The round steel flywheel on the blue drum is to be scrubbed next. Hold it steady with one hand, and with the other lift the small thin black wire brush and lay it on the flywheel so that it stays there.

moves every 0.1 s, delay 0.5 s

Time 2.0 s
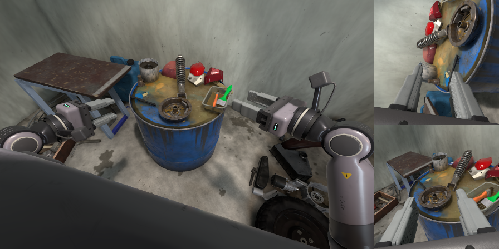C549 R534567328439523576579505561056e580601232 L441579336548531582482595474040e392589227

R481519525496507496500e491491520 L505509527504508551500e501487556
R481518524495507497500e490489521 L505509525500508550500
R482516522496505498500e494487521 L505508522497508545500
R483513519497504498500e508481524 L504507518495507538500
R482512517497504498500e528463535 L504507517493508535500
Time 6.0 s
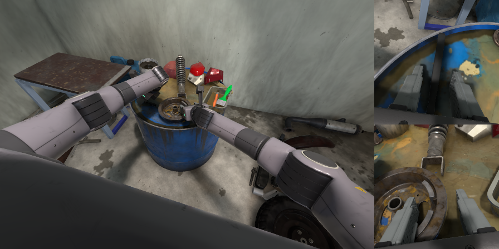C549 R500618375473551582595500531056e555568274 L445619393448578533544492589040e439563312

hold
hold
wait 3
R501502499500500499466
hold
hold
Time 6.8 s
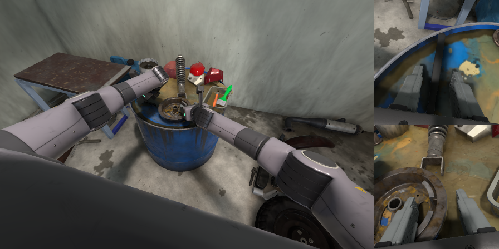C549 R500618375473551582595500531056e555568274 L445619393448578533544492589040e439563313

hold
hold
hold
L500502501
L500504501
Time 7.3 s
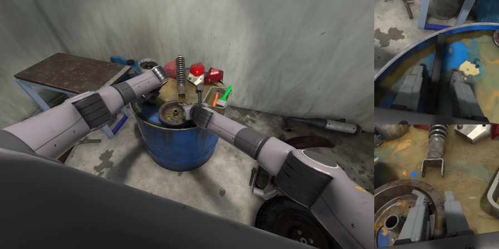C549 R500617375474551582595500531025e555568275 L445619393448578533544492589040e439563313

L500505500
L500505500
L500505500
L500505500
L499507500
R500501500500500500500 L500501500
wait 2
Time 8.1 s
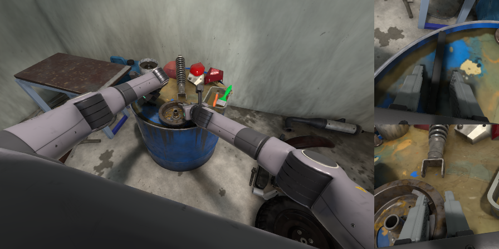C549 R500617375474551582595500531025e555568275 L445621393448578533544492589040e440563312

hold
hold
hold
L499500500
L499500500500500500460
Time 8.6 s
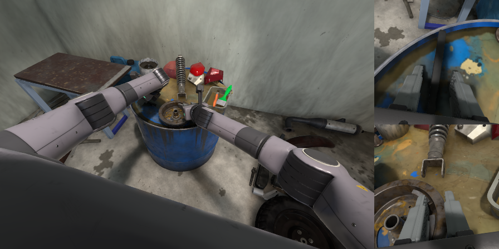C549 R500617375473551582595500531025e556567275 L445621393447578533544492589040e440563312

Re498503498
hold
hold
hold
hold
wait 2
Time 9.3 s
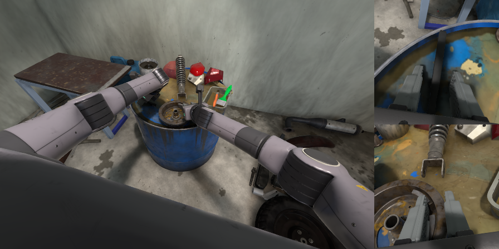C549 R500617375473551582595500531025e556567275 L445621393447578533544492589040e440563312

L500486500
L501472501
Re498503498 L501465501500503499500
L502465501499509499500
L504469500498517500500
Re499503498 L509473499498524500500
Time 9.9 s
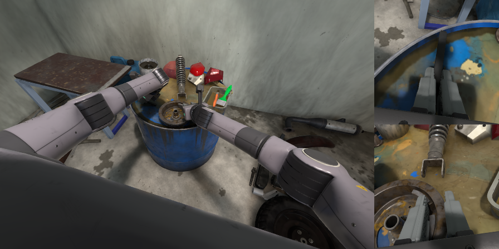C549 R500617375473551582595500531025e556567275 L445621393447578533544492589011e440563312

L514481496498529500500
L519486494497531500500
Re499503499 L522491491497532500500
L523495490497532500500
L524499489498532500500
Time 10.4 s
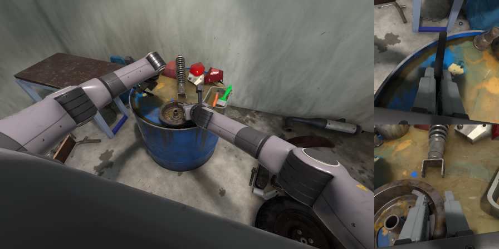C549 R500617375473551582595500531025e556567275 L446604393453579540556492583011e428559313

Re499503499 L524501489498532501500
L524501488498533501500
L524500488498533501500
Re499503499 L524501486498532501500
L525502485498531501500
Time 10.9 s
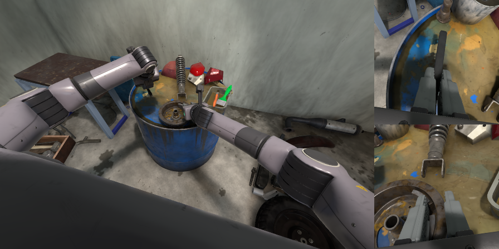C549 R500617375473551582595500531025e556567275 L455597389480581556592495539011e413558310

L525504485498529502500
Re499503499 L524507485499526502500
L521514487499518501500
L516521489499510500500
Re499503499 L510524493500504500500
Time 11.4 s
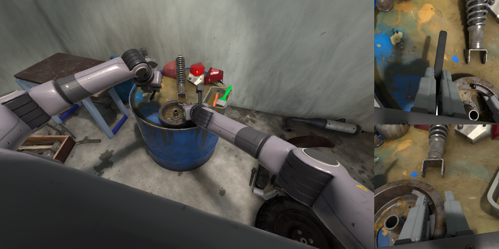C549 R500617375473551582595500531025e556567275 L469597382513582556598498481011e405558306

L504522497
L500513499
Re499503499 L500505500500500500500
hold
hold
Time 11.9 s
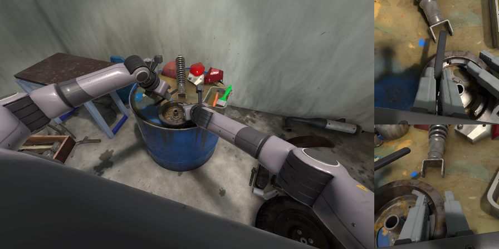C549 R500617375473551582595500531025e556567275 L480603374531584545583500445011e405559306

hold
L500500499
L501500497
L501502496
Re499503498 L501504496
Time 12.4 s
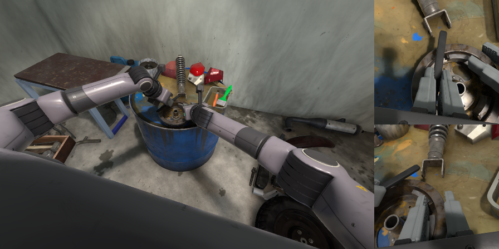C549 R500617375473551582595500531025e556567275 L481609374531583546583500444011e406562305

L501505497
L501505499
Re499503499 L500506500
L500506500
L500506500
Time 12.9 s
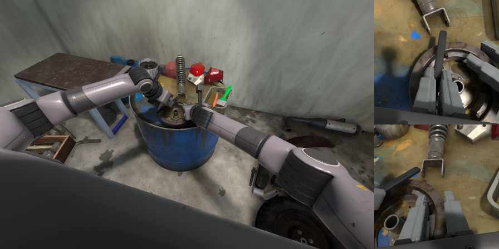C549 R500617375473551582595500531025e556567275 L482609372531583546583500444011e406562305

Re499503499 L500507500
R500500500 L500499500
hold
L500499500
hold
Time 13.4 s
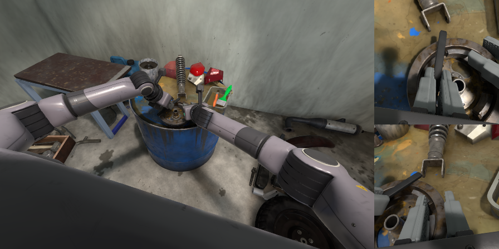C549 R500617375473551582595500531025e556567275 L482612372531583546583500444011e406563304

hold
hold
L500500500500500500514
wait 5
L499496499
L498489497
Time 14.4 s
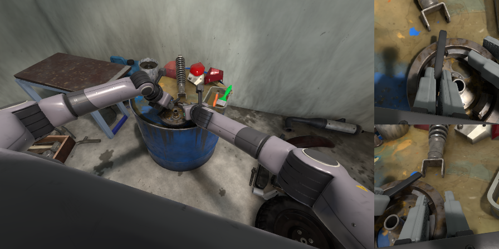C549 R500617375473551582595500531025e556567275 L482612372531584545583500444011e406563304

L496481494
L493475490
L493478490
L496490494
hold
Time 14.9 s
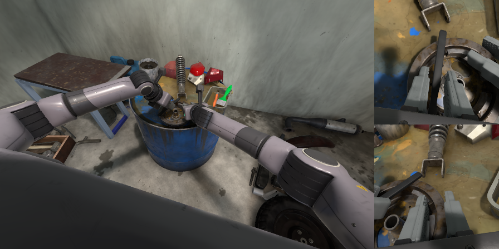C549 R500617375473551582595500531025e556567275 L482610371531584545583500444025e406563304

hold
hold
R500500500500500500518
hold
hold
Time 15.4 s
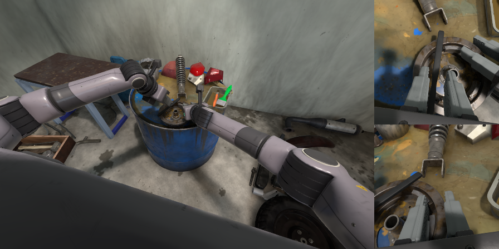C549 R500617375473551582595500531025e556567275 L479602368531584546583500444025e401559303

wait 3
R500494496e510491505 L496493494500500500540
R503487487e525476511 L489482484500500500540
R509480478500500500540e537464513 L483472475500500500540
R515474470500500500540e545457509 L480467471500500500540
R518470467500500500540e545462503 L481470472500500500540
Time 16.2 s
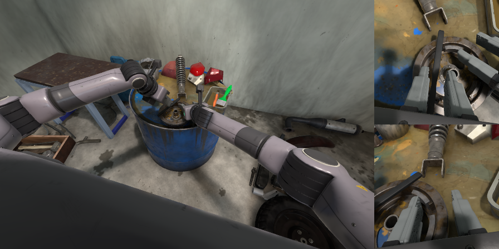C549 R500617375473551582595500531043e556567275 L479602368531584545583500444025e401559303

R519469469500500500539 L484475477500500500530
R518472474 L489483484
R515477481 L495492493
R510484487
R504492494
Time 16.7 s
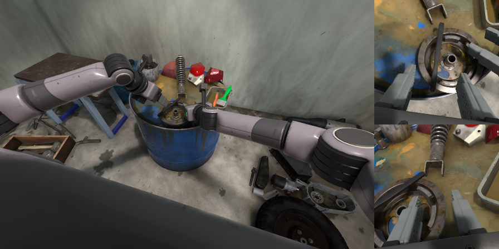C549 R504609367473550582595500531055e570554279 L473592358531583546583500444065e392554299

R501498499
hold
hold
hold
hold
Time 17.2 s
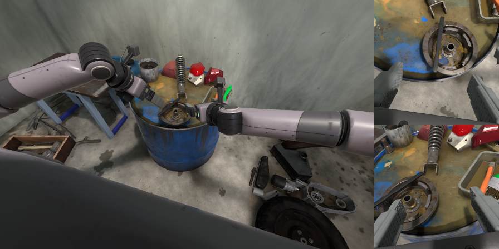C549 R512596355474550582595500530094e586544277 L467584351531583546583500444094e386550295

hold
hold
hold
hold
hold
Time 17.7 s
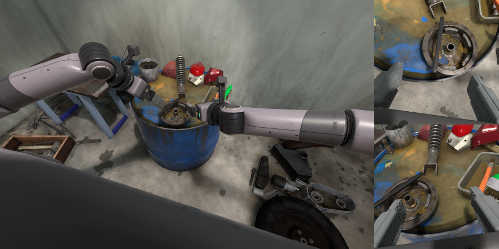C549 R512595354474551582595500530094e587543277 L468584351531583546583500444094e386550295

hold
hold
hold
hold
hold
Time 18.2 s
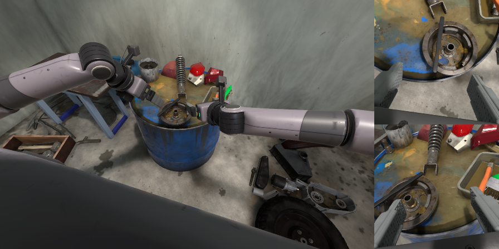C549 R512595354474551582595500530094e587543277 L468584351531583546583500444094e386550295

done
